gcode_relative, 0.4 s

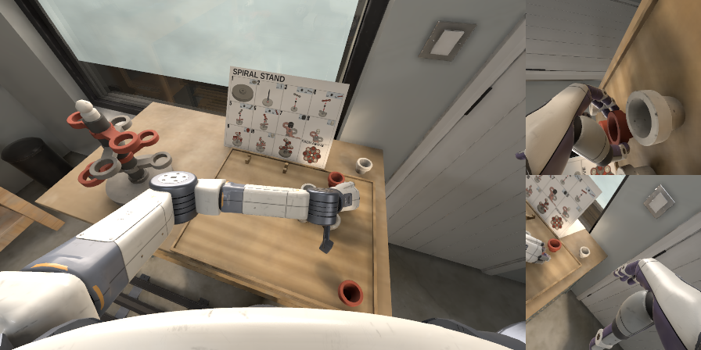R 304 -450 349, 0 0 -100, 100 0 0, 96, tips 15 -12 123, 21 106 124, 4 106 125, -13 107 122, -28 104 102. L 458 -227 48, 64 2 -77, -3 100 0, 48, tips 15 -15 124, 24 -78 125, 6 -77 125, -10 -40 64, -21 -39 57. Base. Head 0 52. Camera 125 0 594, 62 0 -79, 0 -100 0

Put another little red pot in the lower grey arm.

T2 G91 G1 X3.6 Y18.2 Z41.4 A0.0 B0.0 C2.5 S32.6
T2 M100 (thumb) 0.3 -1.3 0.7
T2 M100 (index) -0.1 0.9 -0.1
T2 M100 (middle) -0.2 1.4 -0.3
T2 M100 (ring) 0.1 0.0 -4.4
T2 M100 (little) 0.0 -1.2 -2.6
